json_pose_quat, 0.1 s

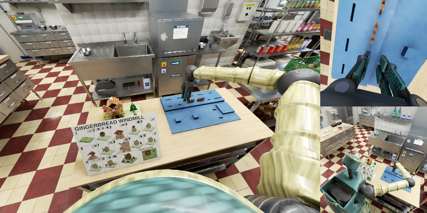R 801 -312 956, 0 1 -100, -99 -12 0, 26. Base. Head -8 45. Camera 131 -12 1566, 70 -10 -71, -14 -99 0
{"arm": {"position": [0.801, -0.312, 0.956], "rotation": [0.003, -0.748, 0.664, 0.003], "gripper": 0.026}, "base": [0.000, 0.000, 0.000], "head": [-0.136, 0.788]}

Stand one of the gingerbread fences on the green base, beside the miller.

{"arm": {"position": [0.815, -0.361, 0.949], "rotation": [0.000, -0.745, 0.667, 0.001]}, "head": [-0.138, 0.788]}
